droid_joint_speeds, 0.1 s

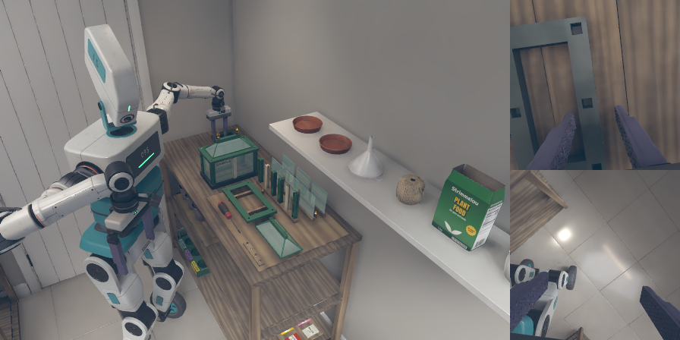R joints 159 73 -130 119 -61 105 -137, 321 -348 343, 0 0 -100, 0 -100 0, 128. L joints 91 112 -112 54 -77 73 -102, 81 792 67, 1 -1 -100, -67 -75 0, 56. Torso joints 394. Base. Camera 888 -999 1159, -26 79 -56, 95 32 0

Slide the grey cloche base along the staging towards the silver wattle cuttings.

[0.00, -0.01, 0.00, 0.00, 0.01, -0.01, 0.01, 0.00, 0.09, -0.10, -0.18, -0.20, 0.11, -0.03, -0.11, 0.56, 0.000, 0.000, 0.000, 0.00]
